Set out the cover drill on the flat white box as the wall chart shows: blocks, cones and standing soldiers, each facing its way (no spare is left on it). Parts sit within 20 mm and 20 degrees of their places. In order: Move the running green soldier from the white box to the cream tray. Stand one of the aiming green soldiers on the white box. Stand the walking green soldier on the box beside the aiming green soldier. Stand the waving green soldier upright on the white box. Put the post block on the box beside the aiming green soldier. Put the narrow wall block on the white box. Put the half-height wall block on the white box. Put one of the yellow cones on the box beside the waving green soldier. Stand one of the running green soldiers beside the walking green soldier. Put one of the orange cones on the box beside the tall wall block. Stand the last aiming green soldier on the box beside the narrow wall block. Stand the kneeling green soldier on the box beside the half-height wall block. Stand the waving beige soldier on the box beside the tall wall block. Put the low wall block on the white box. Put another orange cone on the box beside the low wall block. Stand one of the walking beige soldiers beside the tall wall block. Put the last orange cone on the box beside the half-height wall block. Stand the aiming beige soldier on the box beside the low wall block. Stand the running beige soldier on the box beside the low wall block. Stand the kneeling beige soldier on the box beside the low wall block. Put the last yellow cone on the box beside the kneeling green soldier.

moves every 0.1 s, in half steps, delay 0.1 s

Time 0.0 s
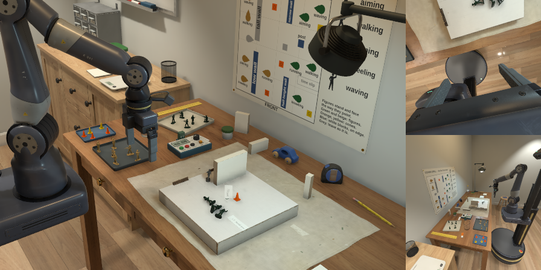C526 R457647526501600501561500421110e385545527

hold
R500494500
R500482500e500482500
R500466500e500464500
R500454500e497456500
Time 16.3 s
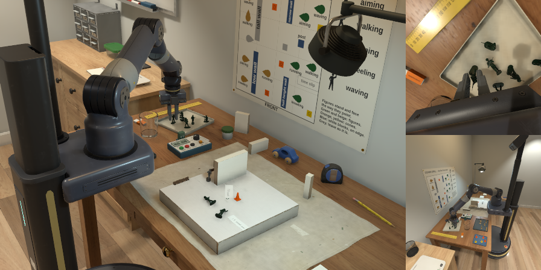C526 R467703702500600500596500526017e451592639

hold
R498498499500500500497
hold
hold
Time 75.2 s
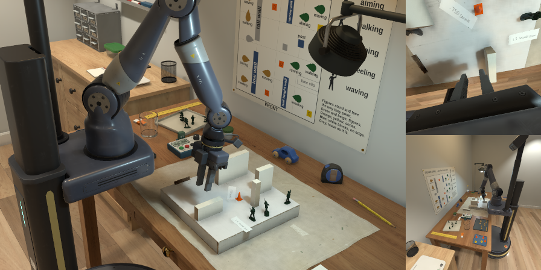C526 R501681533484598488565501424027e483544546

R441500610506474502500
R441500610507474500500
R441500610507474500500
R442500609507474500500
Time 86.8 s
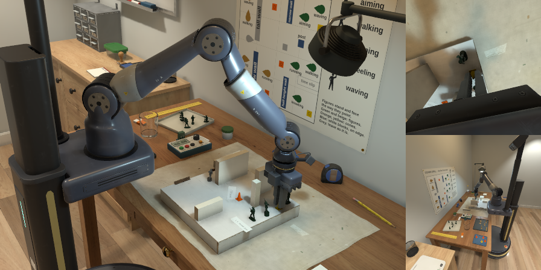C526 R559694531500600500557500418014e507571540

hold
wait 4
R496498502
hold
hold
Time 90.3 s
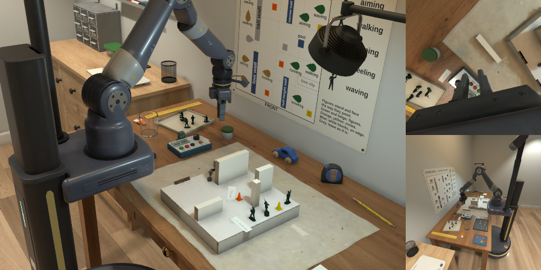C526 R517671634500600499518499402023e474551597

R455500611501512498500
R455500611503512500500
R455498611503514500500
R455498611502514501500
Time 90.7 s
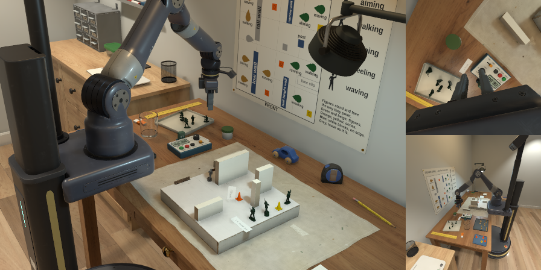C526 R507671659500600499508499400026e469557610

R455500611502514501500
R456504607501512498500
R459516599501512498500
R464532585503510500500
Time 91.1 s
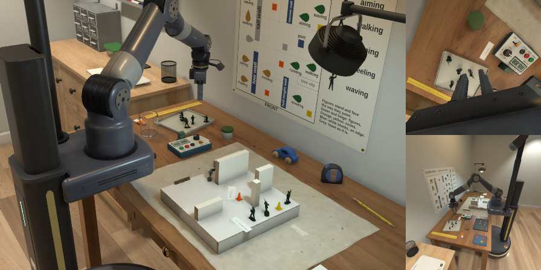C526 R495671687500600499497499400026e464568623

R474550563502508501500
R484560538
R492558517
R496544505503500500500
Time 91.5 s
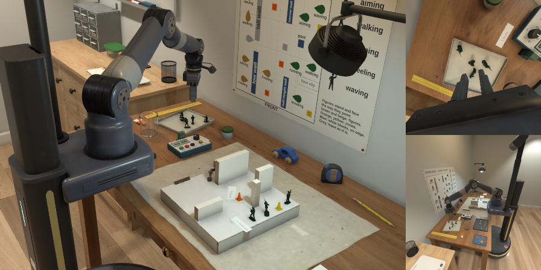C526 R489681702500600499491499400026e461584633

R498522499
R500506497
hold
hold
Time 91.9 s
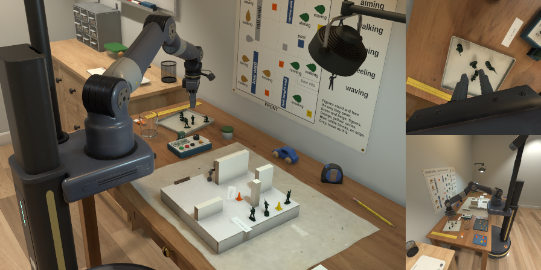C526 R489687703500600500491500400026e462588634

hold
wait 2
R501496496
hold
hold
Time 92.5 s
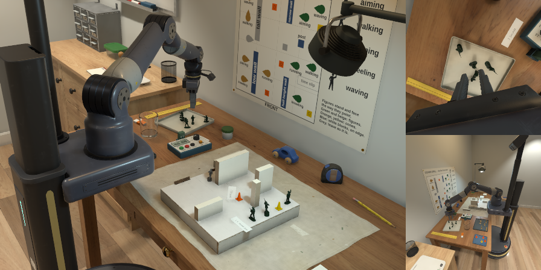C526 R489687703500600500491500400026e462588634

hold
R500520497500500500497
R500544497500498500500
R500558497500496500496
R498558496
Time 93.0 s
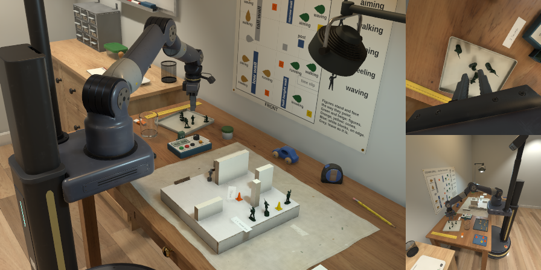C526 R489692702500600500491500400023e462591635

R498548496
R500530497
R500514497
hold
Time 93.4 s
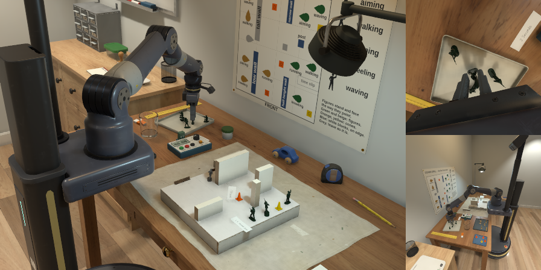C526 R489702702500600500492500400021e463598637

hold
R500496497500500500497
hold
hold
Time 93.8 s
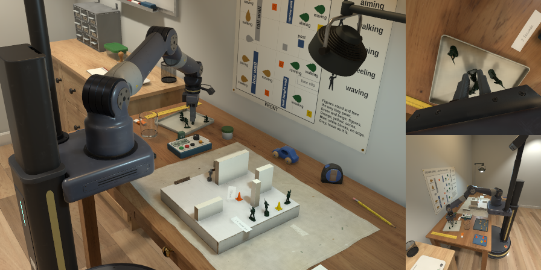C526 R489703702500600500492500400018e463598637

R501498498501500498497
hold
R498498499500500500497
hold
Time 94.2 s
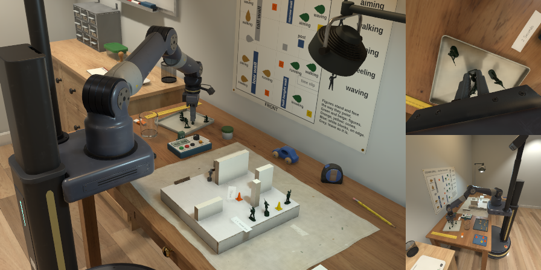C526 R489703702501600500492500400015e463598637

R500498497500500500497
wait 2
R500494497500500500496
R500478497500500500509
R501460498
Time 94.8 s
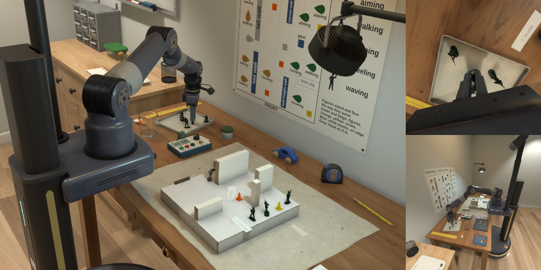C526 R489703702500600500492500400011e463598637

R501440498
R498428499
R498436499
R500456497
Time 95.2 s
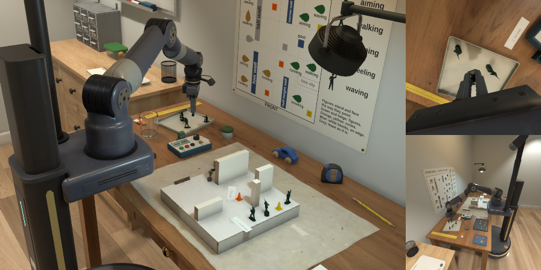C526 R489691702500600500492500400012e462590635

R500478497
hold
R500498497
hold
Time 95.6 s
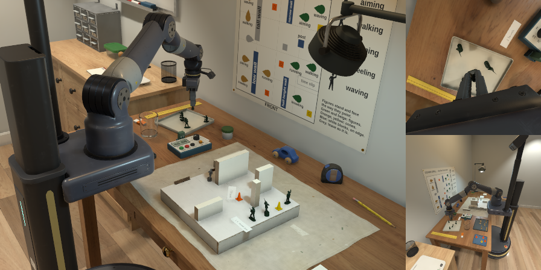C526 R489685702500600500492500400012e461586634

R500494497
R500474497
R502450494
R504428481502508501500
R507418460500516500500
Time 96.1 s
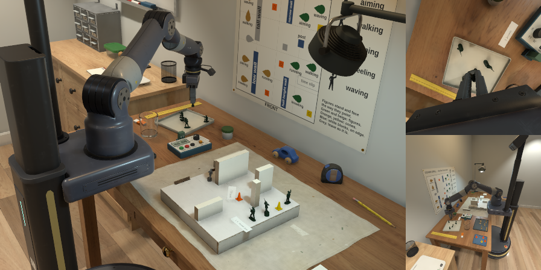C526 R489680702500600500492500400012e461583632

R514430431500528500500
R520452403500540500500
R526476385500546500500
R525490376500550500500
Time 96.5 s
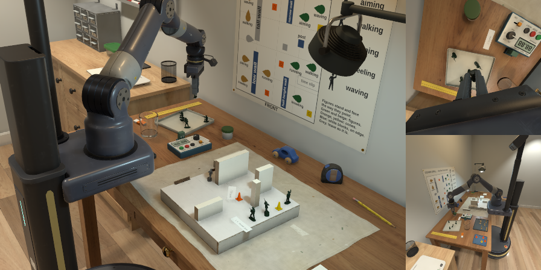C526 R492666688500600500472501404012e461565622

R526496375499552502500
R527498373497552500500
R528498371498552499500
R526498375500550500500
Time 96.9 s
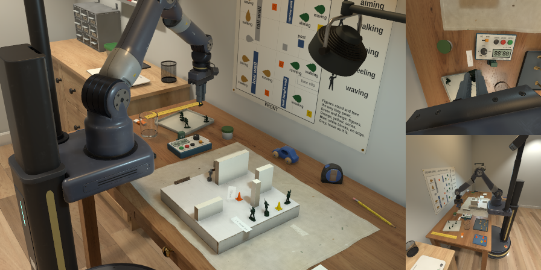C526 R497665665500600500442500419012e464552607

R525498372500552500500
R526498375498552499500
R526496375498550499500
R527498373500552500500
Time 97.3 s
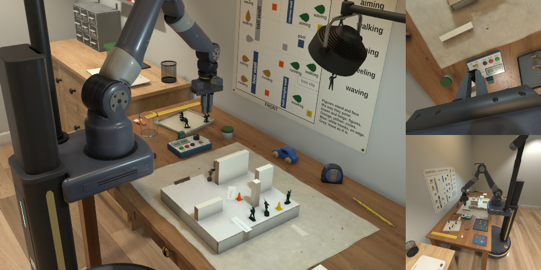C526 R504665634500600500413500452012e466544593

R527498373500552500500
R526498375498552499500
R526498375497550500500
R527500373497552500500
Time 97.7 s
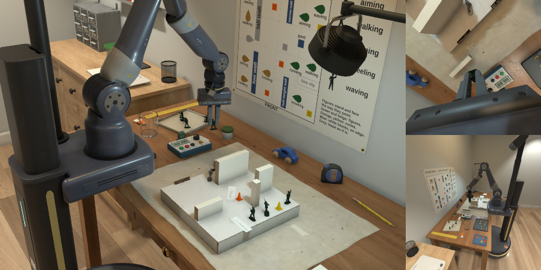C526 R510665607500600501401500489012e468539579

R527500376498552499500
R527498376498552499500
R529498374498552499500
R529500374498550499500
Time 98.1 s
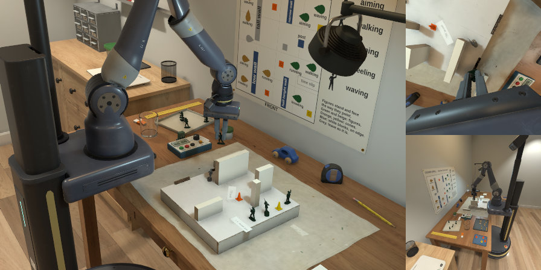C526 R516665580500600501404500528012e471537566

R529500374497550500500
R529500374499552502500
R528506379498552499500
R526514385498548499500
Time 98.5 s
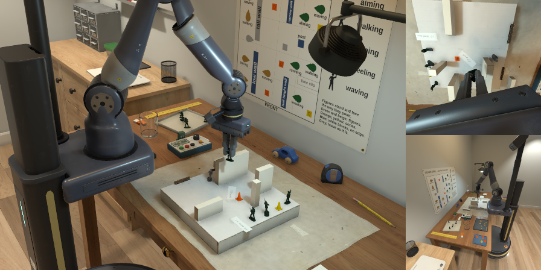C526 R521665556500600500419500559012e474538553

R523534402497538500500
R519558424497530500500
R513572455498518499500
R507576478498508499500
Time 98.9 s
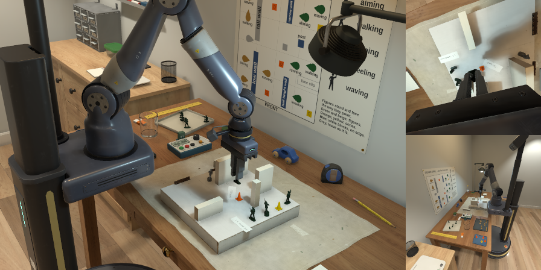C526 R526673531500600500445500583012e482544541

R503570492
R501560498500500500500
R500542500
R500526500
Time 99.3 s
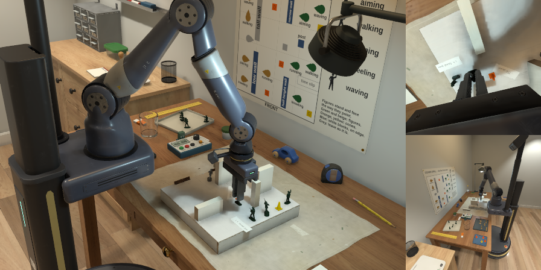C526 R527688528499600500448500586012e492553537

R499510502
R499502502501500498510
R499500502501500498508
hold
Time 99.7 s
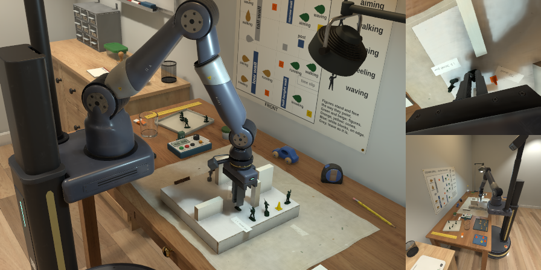C526 R527691528500600500448500586013e495556536

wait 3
R500498500
hold
hold
R498496499
R498476499
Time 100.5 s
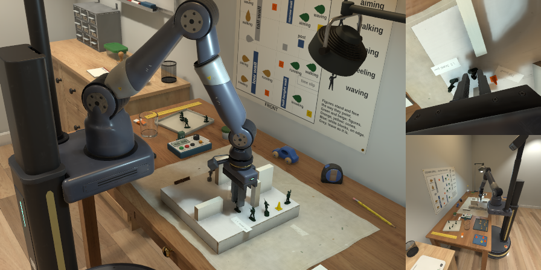C526 R528691528500600500448500586020e495556536

R499454502
R492432511500492500500
R482422524499480502500
R459442552500458500500
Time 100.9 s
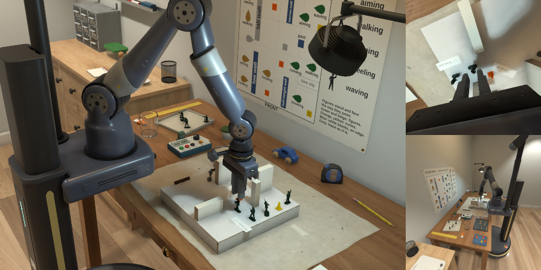C526 R527682529500600500446500584020e488549538

R439470579500434500500
R430488595500422500500
R426496600500418500500
R425500598502416501500
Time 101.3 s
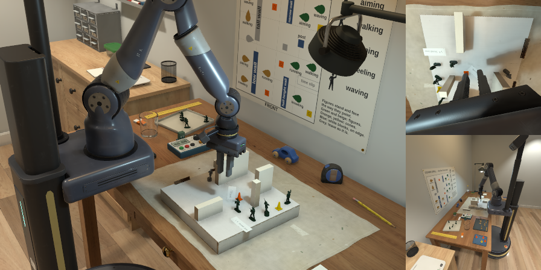C526 R515674544500600500415501553020e478540549

R425500598502416501500
R426500600502418501500
R425500601502416501500
R425500601502416501500
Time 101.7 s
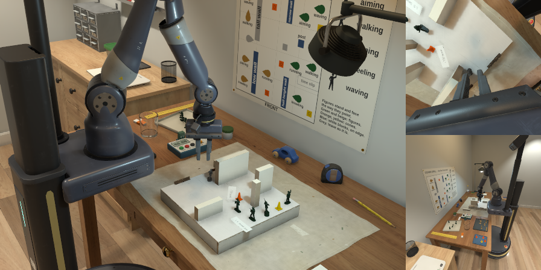C526 R499674566501600499400500493020e471536561

R425500598502418501500
R423500597502416501500
R421500596502416501500
R417500595502414501500
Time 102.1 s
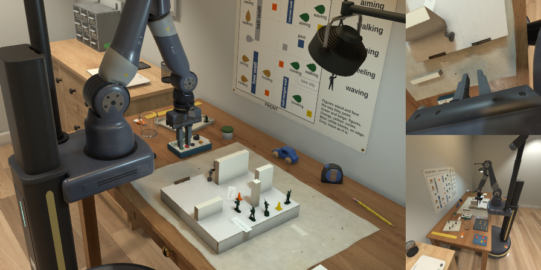C526 R485674585501600499419500442020e462535575

R416500590502414504500
R413500587502414504500
R412500584502416501500
R409500582502416501500
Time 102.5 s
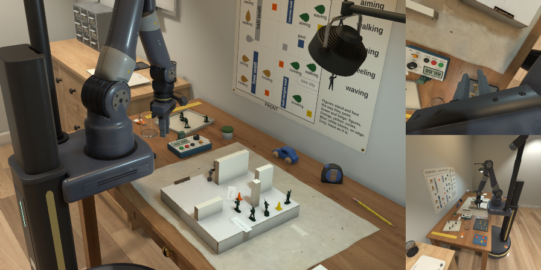C526 R466674605500600499470499404020e450535587

R407502578500416503500
R405502574500414503500
R402500572500414503503
R400500571500414503500
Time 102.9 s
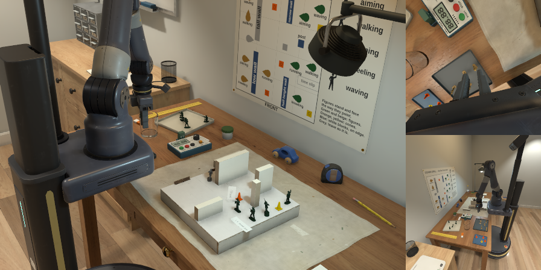C526 R444674624501600499541499409020e438537596

R399502569500414503500
R400500568500416503500
R401500566500416503500
R400500568500414503500
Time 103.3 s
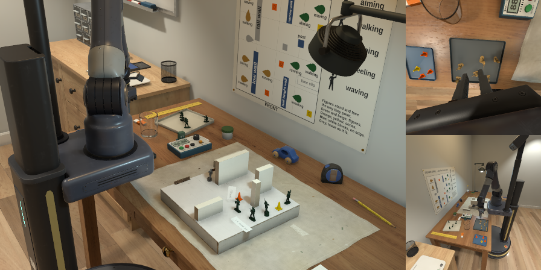C526 R422674639501600499587499451023e425540602

R400502568500414503500
R400502568500414503500
R404506563499418502500
R419524552500432500500
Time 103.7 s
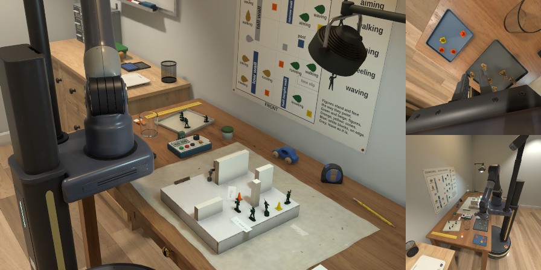C526 R403674652500600500600500507023e413546608

R441546539502450501500
R467558521500472503500
R487560508502488501500
R500550500
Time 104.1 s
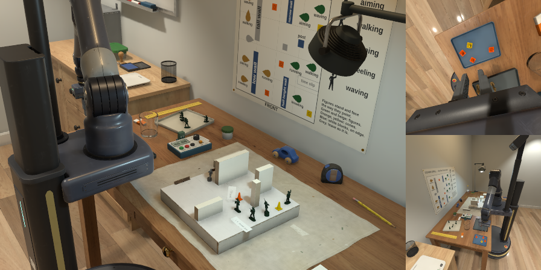C526 R386683662500600499586500552023e404556617

R503536500
R503520500
R501506498
hold
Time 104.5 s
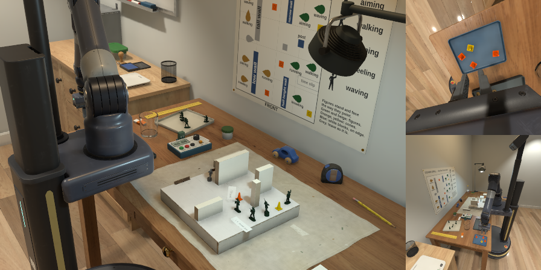C526 R386691663501600500585500553023e402561621

hold
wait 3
R503500500
hold
hold
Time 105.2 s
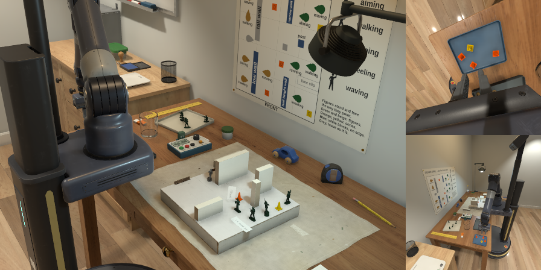C526 R386692663500600500585500553023e403561621

hold
R500518500500502500497
R500538500
R500550500499502502500
R501552498499502502497
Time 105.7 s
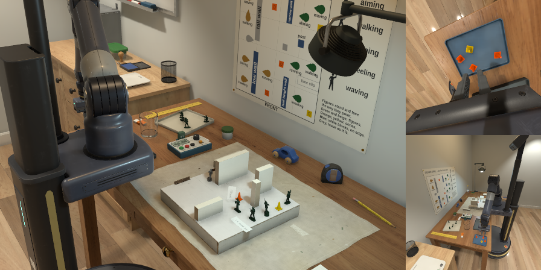C526 R386697663500600500585500552020e402565623

R502542497
R501528498
hold
R501502498
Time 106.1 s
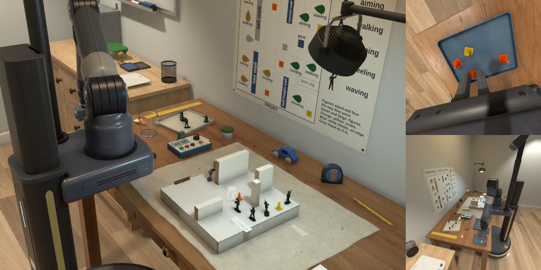C526 R386706663500600499586500551017e400572627

R500498497503500500497
R500498497500500500496
R501498498500500500500
R503500500500500500497
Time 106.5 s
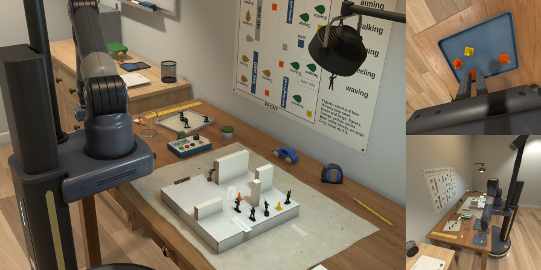C526 R386705663500600500586500551013e400572627

hold
R501498498500500500497
hold
hold
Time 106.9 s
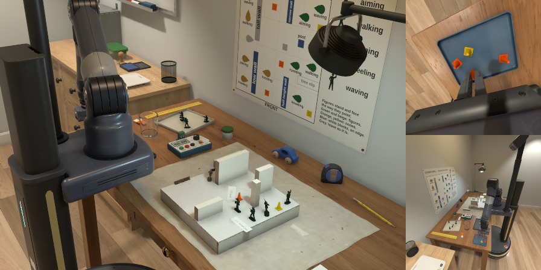C526 R386705663500600500586500551008e400572628

R500496500
R500480500
R500460500
R501440498
R501430498
